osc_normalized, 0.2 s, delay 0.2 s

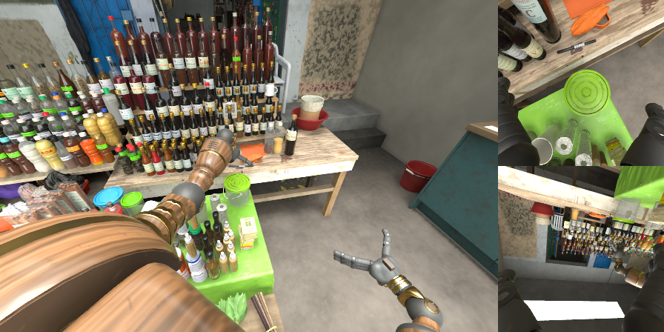R 672 -69 249, 61 79 -5, -77 58 -28, 126, tips 0 -103 125, 23 101 129, 0 101 129, -23 101 129. L 760 571 300, 45 20 -87, 24 -96 -10, 126, tips 0 101 125, 23 -101 130, 0 -101 130, -23 -101 130. Camera 122 48 894, 66 44 -61, 56 -83 0

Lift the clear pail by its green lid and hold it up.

[-0.004, 0.005, 0.000, 0.008, 0.008, -0.006, -1.00, 0.000, 0.000, 0.000, 0.000, 0.000, 0.000, 0.000, 0.000, 0.000, 0.000, 0.000, 0.000, -0.006, -0.001, -0.002, -0.013, -0.003, 0.004, -1.00, 0.000, 0.000, 0.000, 0.000, 0.000, 0.000, 0.000, 0.000, 0.000, 0.000, 0.000, 0.000]
